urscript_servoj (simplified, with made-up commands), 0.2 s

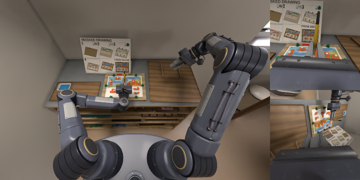R joints 1 41 -26 65 35 86 -28, 560 -246 271, -1 64 -77, -1 77 64, 28. L joints 34 93 49 114 -16 -87 102, 572 79 121, 99 2 -13, 1 -100 -5, 11. Torso joints 566. Base. Head 0 56. Camera 45 -1 768, 56 0 -83, 0 -100 0
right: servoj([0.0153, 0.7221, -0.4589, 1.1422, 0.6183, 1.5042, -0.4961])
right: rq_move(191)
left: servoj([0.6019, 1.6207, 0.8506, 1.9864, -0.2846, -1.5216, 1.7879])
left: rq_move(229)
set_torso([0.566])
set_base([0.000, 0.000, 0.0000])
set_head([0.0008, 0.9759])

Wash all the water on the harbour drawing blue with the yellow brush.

left: servoj([0.6091, 1.6219, 0.8313, 2.0102, -0.2964, -1.5463, 1.7789])
left: rq_move(255)
set_base([0.000, 0.000, -0.0003])
set_head([0.0021, 0.9758])
